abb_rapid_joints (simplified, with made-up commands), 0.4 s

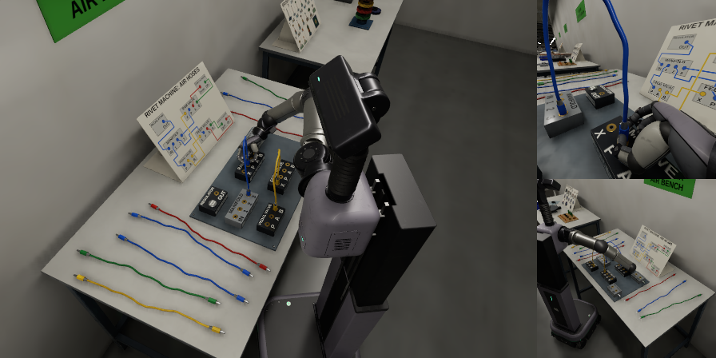R joints 63 106 61 75 8 -68 -75, 235 -464 57, 2 74 -67, 100 0 4, 3, tips 15 28 90, 16 49 93, 6 38 52, -8 36 46. Torso joints 830. Base. Camera 309 527 1118, -10 -65 -76, -99 11 4
MoveAbsJ [63.1,106.0,60.8,74.9,8.2,-67.8,-75.4], v10, fine, tool0;
g_MoveTo 2.6;
Set_thumb [14.9,28.4,90.1];
Set_index [15.7,49.2,92.5];
Set_middle [5.5,38.2,52.5];
Set_ring [-8.2,36.4,46.4];
Set_torso [829.7];
Set_base [0.0,0.0,0.0];

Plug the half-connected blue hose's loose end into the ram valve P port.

MoveAbsJ [63.5,100.2,58.6,68.0,6.9,-74.2,-78.3], v80, fine, tool0;
g_MoveTo 0.0;
Set_thumb [18.4,53.0,72.0];
Set_index [21.6,23.4,68.5];
Set_middle [5.5,37.4,53.2];
Set_ring [-8.2,36.0,46.8];
Set_base [-0.1,-0.1,0.0];
